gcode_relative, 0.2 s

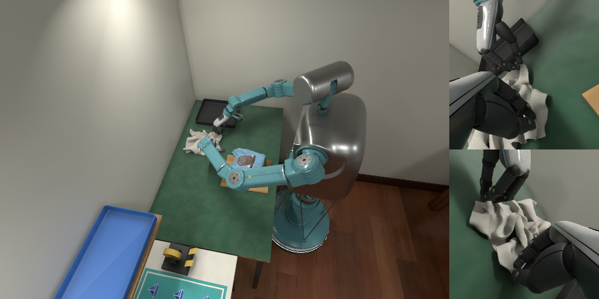R 600 -125 42, 2 1 -100, 78 63 2, 0, tips 16 41 123, 21 56 125, 4 56 124. L 584 28 40, 0 -2 -100, -33 95 -2, 0, tips 15 -44 124, 21 -54 125, 4 -51 125. Base. Camera 150 829 1195, 26 -57 -78, -93 -35 -5

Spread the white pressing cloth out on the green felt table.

T1 M100 (middle) -0.2 -1.5 -0.2
T2 G91 G1 X0.0 Y0.0 Z0.0 A0.0 B0.0 C0.0 S0.1
